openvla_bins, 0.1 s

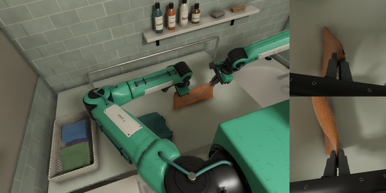R 380 -75 930, -19 48 85, -24 -87 43, 5. L 186 -17 909, 11 43 90, -32 -84 44, 5. Base. Camera 820, -13 -66 -74

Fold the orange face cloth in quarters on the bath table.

129 128 119 116 129 125 0 129 128 119 114 133 126 10 128 128 128
